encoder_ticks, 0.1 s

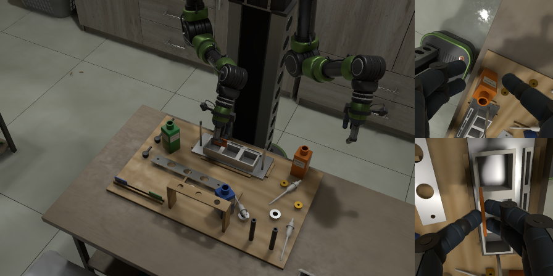R joints -48 8 96 -29 -75 -132, 439 104 131, 1 0 -100, -100 -2 -1, 0, tips 0 -9 146, 12 8 147, -12 8 147. L joints 52 2 127 18 -100 154, 329 503 254, -13 -5 -99, 94 31 -14, 40, tips 0 29 145, 12 -28 147, -12 -28 147. Torso joints 736. Base. Camera 1435 557 1298, -61 -31 -73, -46 89 1
1497,2137,3136,1714,1191,544,0,0,-9,146,12,8,147,-12,8,147,2640,2066,3488,2247,909,3796,40,0,29,145,12,-28,147,-12,-28,147,736,0,0,2048

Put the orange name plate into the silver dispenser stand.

1398,2147,3101,1673,1161,642,0,0,-5,144,12,3,145,-12,3,145,2640,2066,3488,2247,909,3797,40,0,29,146,12,-28,147,-12,-28,147,736,0,0,2048
